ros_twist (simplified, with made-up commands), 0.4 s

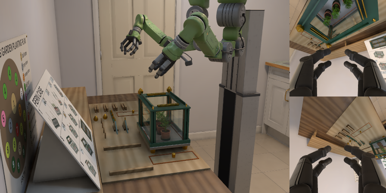R 499 -349 328, 49 41 -77, -64 77 0, 32, tips 18 -24 146, 18 25 147, -18 24 147, -18 -24 147. L 499 352 324, 49 -41 -77, 64 77 0, 34, tips 18 25 146, 18 -25 147, -18 -25 147, -18 25 147. Base. Camera 829 1492 550, -23 -94 -27, -97 24 -1

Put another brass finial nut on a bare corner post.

right_twist: {linear: {x: 0.001, y: -0.008, z: -0.003}, angular: {x: 0.01, y: 0.00, z: 0.00}}
right_gripper: {position: 0.033}
right_thumb: {thumb_x: 0.000, thumb_y: 0.000, thumb_z: 0.000}
right_index: {index_x: 0.000, index_y: 0.000, index_z: 0.000}
right_middle: {middle_x: 0.000, middle_y: 0.000, middle_z: 0.000}
right_ring: {ring_x: 0.000, ring_y: 0.000, ring_z: 0.000}
left_twist: {linear: {x: 0.001, y: -0.008, z: 0.002}, angular: {x: 0.01, y: 0.00, z: 0.00}}
left_gripper: {position: 0.035}
left_thumb: {thumb_x: 0.000, thumb_y: 0.000, thumb_z: 0.000}
left_index: {index_x: 0.000, index_y: 0.000, index_z: 0.000}
left_middle: {middle_x: 0.000, middle_y: 0.000, middle_z: 0.000}
left_ring: {ring_x: 0.000, ring_y: 0.000, ring_z: 0.000}
cmd_vel: {linear: {x: 0.080, y: -0.237}, angular: {z: 0.008}}
